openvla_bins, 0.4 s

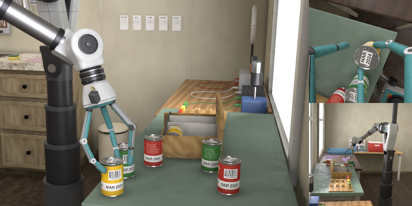R -89 145 1007, 27 96 7, -85 20 49, 59, tips 0 -34 199, 31 20 200, -32 19 200. Base. Camera 441, 1 -98 -21

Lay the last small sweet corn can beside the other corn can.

137 127 122 149 120 171 64 128 128 128 127 127 128 129 126 128 128 128 128
